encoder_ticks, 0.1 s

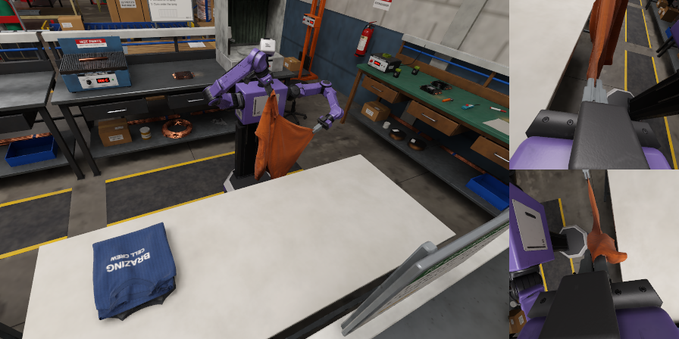R joints 128 42 105 80 9 -140 26, 411 -147 1344, 0 46 -89, 100 0 0, 7. L joints 45 94 129 120 130 70 81, 413 233 1019, 8 -87 -48, -100 -8 -1, 3. Torso joints 727. Base. Camera 1482 -787 1909, -65 36 -67, 43 90 7
3510,2526,3240,2963,2153,459,2343,7,2565,3118,3521,3408,3531,2845,2970,3,727,0,0,2048

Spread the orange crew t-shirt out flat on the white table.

3486,2587,3246,3003,2153,453,2323,8,2662,3090,3561,3388,3371,3000,3068,1,728,0,0,2048
